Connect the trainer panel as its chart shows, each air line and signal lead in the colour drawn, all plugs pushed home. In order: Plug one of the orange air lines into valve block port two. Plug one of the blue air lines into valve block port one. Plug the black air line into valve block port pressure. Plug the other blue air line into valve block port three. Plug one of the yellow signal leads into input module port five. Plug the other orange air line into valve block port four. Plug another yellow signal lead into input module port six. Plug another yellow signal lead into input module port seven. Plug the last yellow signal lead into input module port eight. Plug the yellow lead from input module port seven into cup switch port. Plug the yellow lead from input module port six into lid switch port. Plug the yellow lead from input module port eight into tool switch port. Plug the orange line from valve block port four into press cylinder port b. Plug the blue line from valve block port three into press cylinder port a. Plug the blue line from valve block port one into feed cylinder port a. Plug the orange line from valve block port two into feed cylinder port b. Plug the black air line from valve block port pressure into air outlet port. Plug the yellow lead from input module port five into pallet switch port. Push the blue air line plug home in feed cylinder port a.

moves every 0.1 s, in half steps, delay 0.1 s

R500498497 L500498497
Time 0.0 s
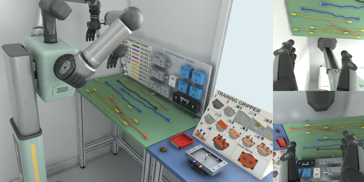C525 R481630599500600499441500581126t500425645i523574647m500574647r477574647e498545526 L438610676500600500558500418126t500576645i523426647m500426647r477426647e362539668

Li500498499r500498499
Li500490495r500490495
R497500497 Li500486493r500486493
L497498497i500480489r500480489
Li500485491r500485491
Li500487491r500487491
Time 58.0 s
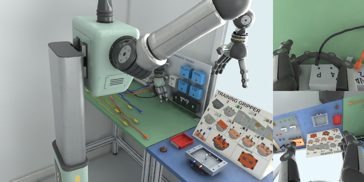C525 R601592494499600500451500587126t500425645i523574647m500574647r477574647e563513430 L550695649505600504443500582000t500512629i523423645m500494631r477424645e481588641

L503508503500490500500
hold
hold
hold
hold
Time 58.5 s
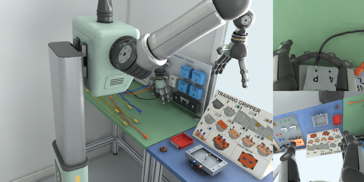C525 R601592494499600500451500587126t500425645i523574647m500574647r477574647e563513430 L551697650505600504438500578000t500512629i523423645m500494631r477423645e482589640

hold
L499498498
hold
L499496498
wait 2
L498498499500498500500
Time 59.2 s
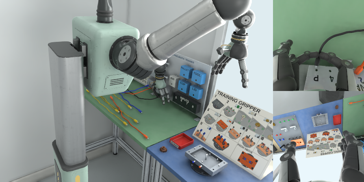C525 R601592494499600500451500587126t500425645i523574647m500574647r477574647e563513430 L551696650505600504438500578000t500512629i523423645m500494631r477423645e482589640

L498498501
L503496505
L506494509
L509496510
L509500510
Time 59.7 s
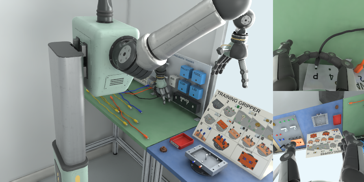C525 R601592494499600500451500587126t500425645i523574647m500574647r477574647e563513430 L553696652505600504437500578000t500512629i523423645m500494631r477423645e484589639

L508502506
L505502505
L505496503501502498500
L506488500
L508484500503502495500t500490494m500516489
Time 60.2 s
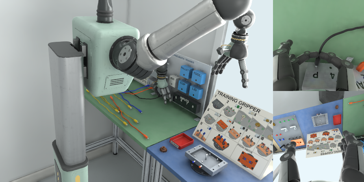C525 R601592494499600500451500587126t500425645i523574647m500574647r477574647e563513430 L554696653505600504438500578001t500512629i523423645m500493632r477423645e486589639

L510484497505502495500t500488493m500519487
Lt500487491m500521484
Lt500485490m500524482
Lt500483488m500526479
Lt500482487m500527477
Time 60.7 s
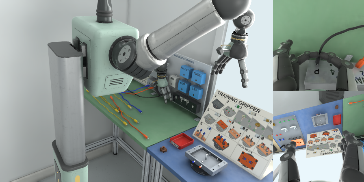C525 R601592494499600500451500587126t500425645i523574647m500574647r477574647e563513430 L555695653507600506439500579001t500512630i523423645m500494632r477423645e485588639

L506492500501502498500
L510494499504504493500
L515494500506504490500
L519494503504504493500
L523492508
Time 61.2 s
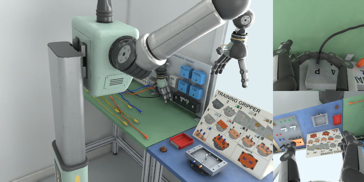C525 R600591494499600500451500587126t500425645i523574647m500574647r477574647e563513430 L555695653510599508441499580000t500512630i523423645m500494632r477423645e483589640

L525490508503502495500
L525488508
L523490510
hold
L523490510
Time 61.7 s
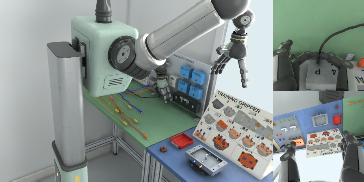C525 R600591494499600500451500587126t500425645i523574647m500574647r477574647e563513430 L555695653511599509441499581000t500512630i523423645m500494632r477423645e483589640

hold
hold
L520488505
L517486502
L512484499
L512482497
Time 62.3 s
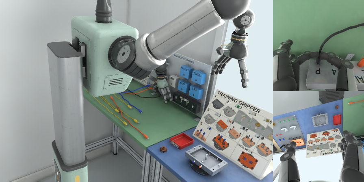C525 R601592494499600500451500587126t500425645i523574647m500574647r477574647e563513430 L555695653511599509441499581000t500512630i523423645m500494632r477423645e482588640

L515484500
L518488506
L523488508
L526490512
L521494509
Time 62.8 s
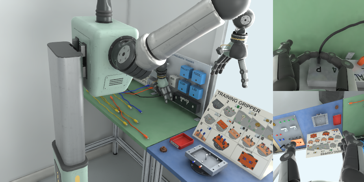C525 R600591494500600500451500587126t500425645i523574647m500574647r477574647e563513430 L557694653511599509441499581000t500512630i523423645m500494632r477423645e484588640

L519494507
hold
hold
L516494506t500484488i500497499m500524480r500497499
L514494505t500493494i500489494m500511490r500488494
L509494502t500503498i500484491m500494497r500483490e506492500
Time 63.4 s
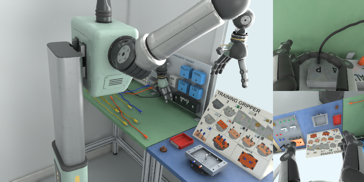C525 R600592494499600500451500587126t500425645i523574647m500574647r477574647e563513430 L557695653511599509441499581001t500512630i523421645m500494632r477421645e484589640

L502494499t500508500i500482489m500488499r500481487
L497482497t500508501i500484489m500487500r500486490
L485470491t500507501i500490492r500491493
L477456485500504500500t500503499m500497500r500495496
L468450480498508501500t500500499
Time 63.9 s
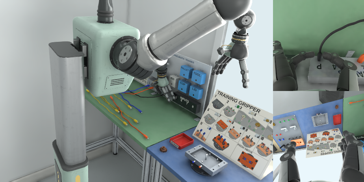C525 R601592494499600500451500587126t500425645i523574647m500574647r477574647e563514430 L556691653513599509442500581021t500520630i523399631m500481631r477399631e479584643

L450460468498518501500i500497497
L434476455498530501500
L429486453497538503500
L434492455497544503500
L445498463497548503500
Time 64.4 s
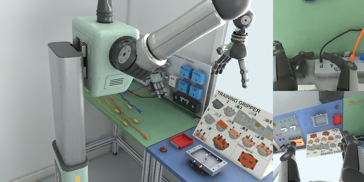C525 R601592494499600500451500587126t500425645i523574647m500574647r477574647e563514430 L541683642513599505464501593021t500520629i523400632m500482630r477397629e463580648

L455502471497550503500e479486506
L463502477497552503500e486488504
L465502476497554503500
L463502477497554505500
L463502477499554504500
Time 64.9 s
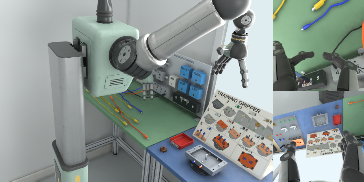C525 R601592494499600500451500587126t500425645i523574647m500574647r477574647e563514430 L529683635511599496514502599020t500520629i523400632m500482630r477397629e456578650

L465504476499552502500
L465504478497552503500
L470508481497552503500
L477516485499552502500
L485528490501552504500e530504496
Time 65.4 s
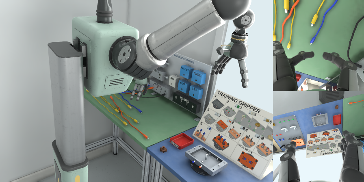C525 R601592494499600500451500587126t500425645i523574647m500574647r477574647e563514430 L520686629504599490560505580020t500520629i523400632m500482630r477397629e454578650

L492538494501548504500e538508494
L492546494501540502500e533516493
L487552491501530502500
L487542491500518500500
L488528493500510500500
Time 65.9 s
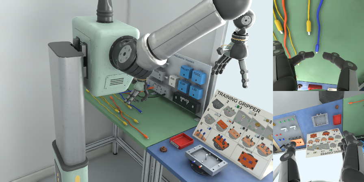C525 R601592494499600500451500587126t500425645i523574647m500574647r477574647e563513430 L518698627498600490585507552020t500520629i523400632m500482630r477397629e461582648

L493512496
hold
hold
L501512496500498500500
L500526494500496500500
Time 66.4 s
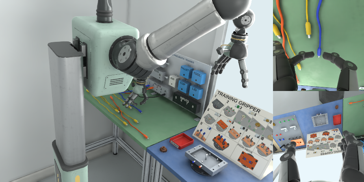C525 R601592494499600500451500587126t500425645i523574647m500574647r477574647e563513430 L517702627497600491586507550020t500520629i523400632m500482630r477397629e462583648

L500534494500496500500
L501534496500496500500
L501528496
L499520496
L498516499
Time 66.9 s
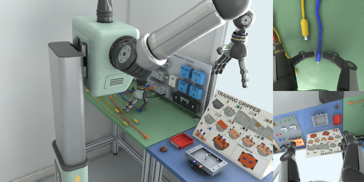C525 R601592494499600500451500587126t500425645i523574647m500574647r477574647e563513430 L517710626497599490585507552020t500520629i523400632m500482630r477397629e465588646

L498512499
L496508499
Lt500501502
hold
Li500498498m500502499r500501501
Lt500498500i500500499m500507497r500504503
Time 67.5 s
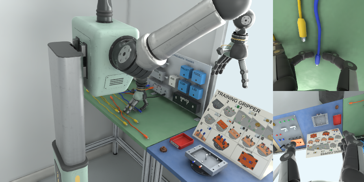C525 R601592494499600500451500587126t500425645i523574647m500574647r477574647e563513430 L518711626498600491585506552018t500518627i523400632m500482630r477397629e465589646

Lt500493498i500502501m500515493r500506505
Lt500488494i500503503m500521487r500506505
Lt500486494i500504503m500520488r500506505
Lt500487495i500505504m500517490r500506505
Lt500488495i500506505m500516491r500507505
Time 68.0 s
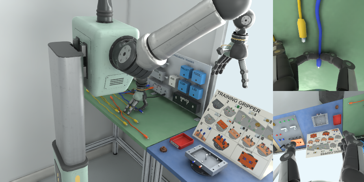C525 R601592494499600500451500587126t500425645i523574647m500574647r477574647e563513430 L517712626498600490585507552001t500512625i523404635m500493626r477405636e466589646

Lt500487494i500507505m500518490r500507504
Lt500486493m500519488r500505503
Lm500520487r500507504
Lt500485492i500506504r500507504
L497500497
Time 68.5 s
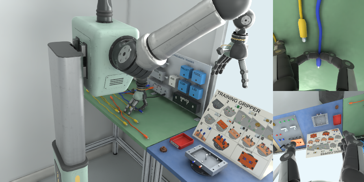C525 R601592494499600500451500587126t500425645i523574647m500574647r477574647e563513430 L517711626497599490585508552000t500511627i523407637m500493628r477411640e466589646

L497486497t500485491i500506504m500521486r500507504
L498470499t500484490i500506504m500522485r500507504
L498460499t500485491i500505503m500521486r500506503
L498460499t500488493i500504503m500516490r500505502
L499476498t500491495i500504502m500512493r500505502
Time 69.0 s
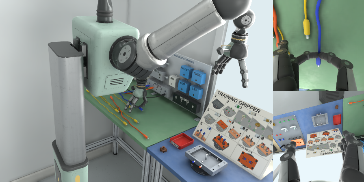C525 R601592494499600500451500587126t500425645i523574647m500574647r477574647e563513430 L517704625498599490585507552000t500511629i523414642m500493630r477420644e463585648

Li500502501m500512493
Li500500499
Li500501500
L498498499i500502501
Li500504502r500499500
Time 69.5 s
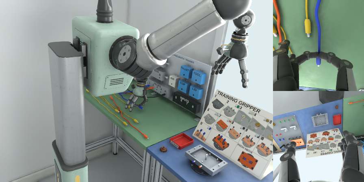C525 R601592494499600500451500587126t500425645i523574647m500574647r477574647e563513430 L517703626498599490585507552000t500511630i523417643m500493630r477423646e463585648

Li500487491r500487493
Li500485490r500484491
Li500485490r500484491
Li500488491r500485489
Li500492493r500488490
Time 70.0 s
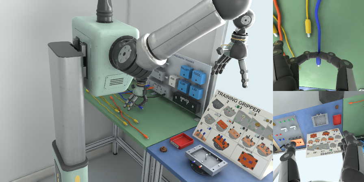C525 R601592494499600500451500587126t500425645i523574647m500574647r477574647e563513430 L517703626498599490585507552000t500511630i523402633m500493630r477405635e463585648

hold
hold
hold
hold
hold
L499484504502492499500
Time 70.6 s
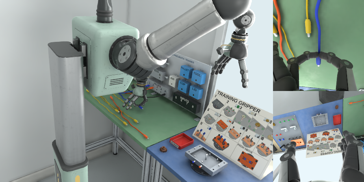C525 R601592494499600500451500587126t500425645i523574647m500574647r477574647e563513430 L517703626498600490585507553000t500511630i523397628m500493630r477397628e463585648

L499468511502484499500
L497450513499474498500e477474508
L496436516499464498500
L494436516501456498500
L493448519502452499500
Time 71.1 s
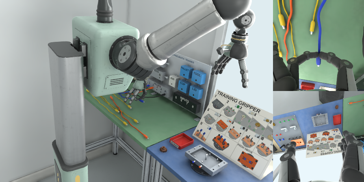C525 R601592494499600500451500587126t500425645i523574647m500574647r477574647e563513430 L517690630502600491567505574000t500511630i523397628m500493630r477397628e454578650

L490466534502450499500
L490484548501452498500
L496498555501452498500
L505502559502450499500
L521500556502450499500
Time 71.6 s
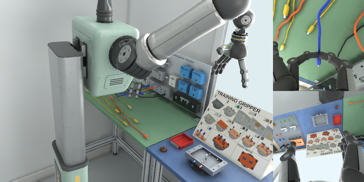C525 R601592494499600500451500587126t500425645i523574647m500574647r477574647e563513430 L516686643507600495525504597000t500511630i523397628m500493630r477397628e447577650

L535498553502450499500
L541498551504450499500e539504498
L542498551504450499500e543504497
L542500549504452499500e548506495
L541504545504454499500
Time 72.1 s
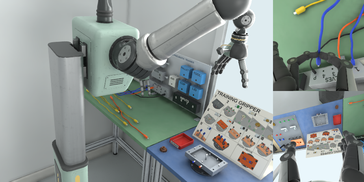C525 R601592494499600500451500587126t500425645i523574647m500574647r477574647e563514430 L527686658508600500478502597000t500511630i523397628m500493630r477397628e456579650

L537512538504460499500
L531524529502468499500
L527532524502474499500
L523536517502478499500
L515526510502484499500
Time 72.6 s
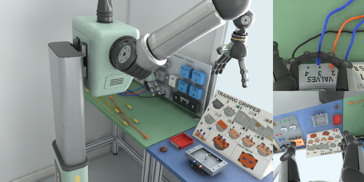C525 R601592494499600500451500587126t500425645i523574647m500574647r477574647e563513430 L536693667508600504449501586000t500511630i523397628m500493630r477397628e468584647

L508516506502490499500
L503506503
hold
hold
hold
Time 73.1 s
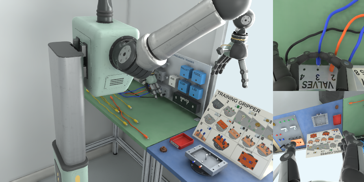C525 R601592494499600500451500587126t500425645i523574647m500574647r477574647e563513430 L537696668508600505446500584000t500511630i523397628m500493630r477397628e470586646

L504494501
L511490503
L514492505
L510496506
L510500506
